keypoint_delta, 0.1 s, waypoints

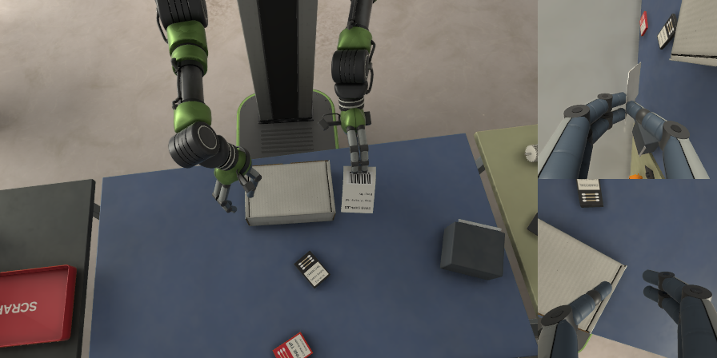R -137 862 298, 1 94 -34, -79 -20 -58, 40, tips 0 -29 145, 12 28 146, -12 28 146. L 151 833 359, 8 26 -96, 3 96 26, 0, tips 0 6 145, 12 -9 146, -12 -7 146. Base. Camera 1016, -7 92 37, 100 8 0

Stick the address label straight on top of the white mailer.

R500500499504502503497500498t500500500i500500500m500500500 L394509520513493498514484498t500495498i500505498m500505498 B499500500
